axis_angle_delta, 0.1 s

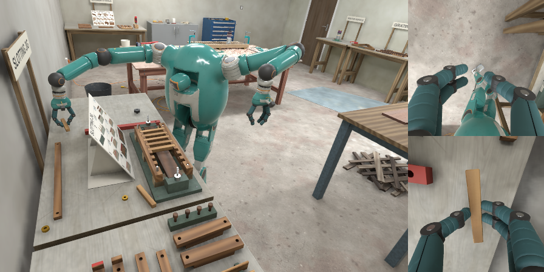R 568 -470 59, 3 -2 -100, 88 -48 3, 13, tips 0 -16 145, 12 15 146, -12 15 146. L 259 469 213, 0 0 -100, 76 -65 0, 25, tips 0 22 146, 12 -21 147, -12 -21 146. Base. Camera 1314 659 721, -79 -34 -51, -43 90 8

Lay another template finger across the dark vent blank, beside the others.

right position: -1.4 1.0 1.8; rotation: 0.03 0.01 1.00 9.6; gripper: 0.0; thumb: 0.0 1.6 -0.7; index: 0.0 -1.3 -0.5; middle: 0.0 -1.1 -0.4
left position: 0.0 0.0 0.0; gripper: 2.5; thumb: 0.0 0.0 0.0; index: 0.0 0.0 0.0; middle: 0.0 0.0 0.0
base: 0.0 0.0 0.0
